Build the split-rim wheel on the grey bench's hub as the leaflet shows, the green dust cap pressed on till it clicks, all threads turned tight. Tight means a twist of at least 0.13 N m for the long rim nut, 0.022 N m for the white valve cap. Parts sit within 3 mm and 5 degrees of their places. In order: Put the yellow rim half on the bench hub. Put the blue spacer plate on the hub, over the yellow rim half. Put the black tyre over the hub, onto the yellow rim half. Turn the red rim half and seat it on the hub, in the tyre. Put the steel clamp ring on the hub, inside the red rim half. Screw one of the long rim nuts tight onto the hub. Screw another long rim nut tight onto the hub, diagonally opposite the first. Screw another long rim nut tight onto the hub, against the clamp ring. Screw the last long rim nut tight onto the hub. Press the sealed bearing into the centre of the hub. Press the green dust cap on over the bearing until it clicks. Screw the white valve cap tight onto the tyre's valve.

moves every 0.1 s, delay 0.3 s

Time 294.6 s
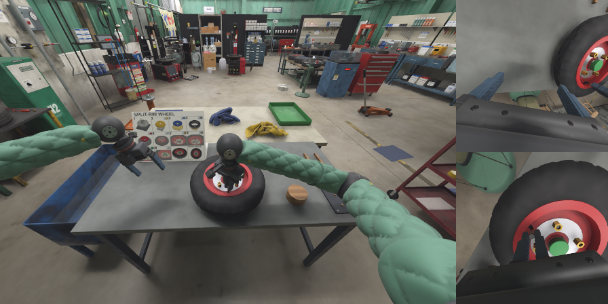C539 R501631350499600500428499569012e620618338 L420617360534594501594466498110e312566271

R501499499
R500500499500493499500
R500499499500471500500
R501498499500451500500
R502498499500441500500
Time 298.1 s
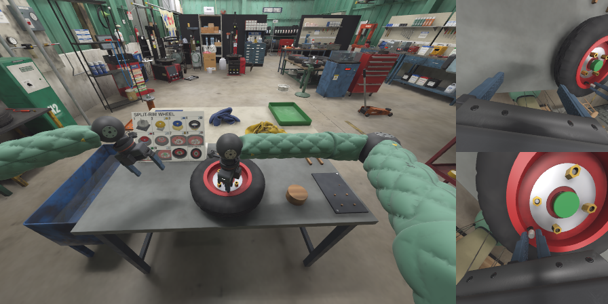C539 R501631350500600500538500592016e627579349 L420617360534594501594466498110e312566271

R501499499500501500497
R501499499500501500497
R501499499500500500497
R501499499500500500497
R501499499500500500497
R501499499500508500497
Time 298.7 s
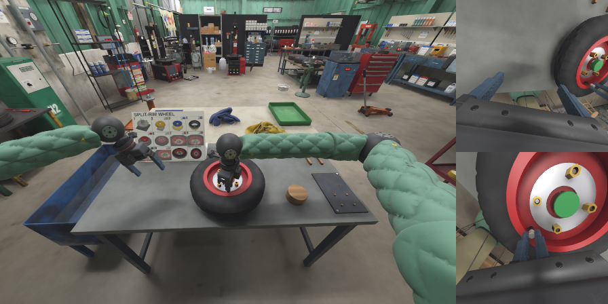C539 R501631350500600500539500592012e627579349 L420617360534594501594466498110e312566271

R501499499500529500497e498504500
R501499499500548500497
R501499500500557500505
R501499500501558500500
R501499500501558500500
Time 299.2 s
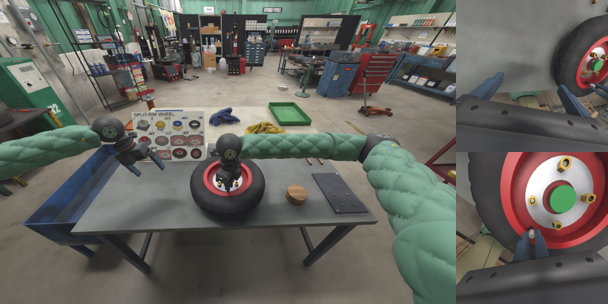C539 R501631350500600500561500579012e627580349 L420617360534594501594466498110e312566271

R502498501501558500500
R502498501501559500500
R503498501501558500500
R503498501501559500500
R503498500500558500500
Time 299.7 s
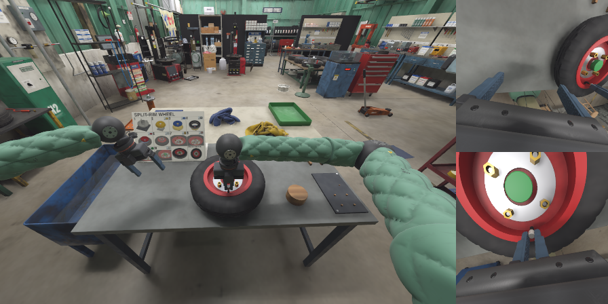C539 R501631350500600499600500490012e627586348 L420617360534594501594466498110e312566271

R504498500500559499500
R504498500500557499500
R504498500500557499500
R504498499500559499500e496512498
R503498499500558499500
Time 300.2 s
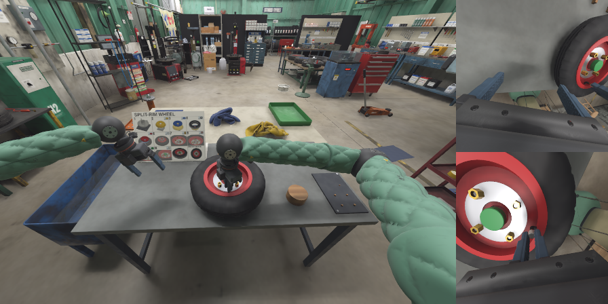C539 R501631350499600500544500410012e626593346 L421617360534594501594466498110e313566271

R502498498500558499500
R501498499500559499500
R501499500500558500500
R501499500501558500500
R502499500501559500505
